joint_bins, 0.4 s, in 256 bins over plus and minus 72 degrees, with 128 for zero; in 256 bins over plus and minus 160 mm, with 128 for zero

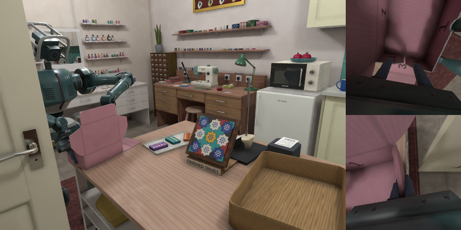R joints 96 33 -126 111 -137 56 -82, 497 -134 28, 54 3 -84, 6 -100 0, 9. L joints 93 25 -106 90 92 -75 -23, 482 88 79, 2 -1 -100, -100 -4 -2, 58. Torso joints 354. Base. Camera 1536 -592 557, -63 72 -29, 76 65 -4

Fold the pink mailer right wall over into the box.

127 127 128 127 126 128 129 55 128 128 128 128 128 128 128 130 127 128 128 128
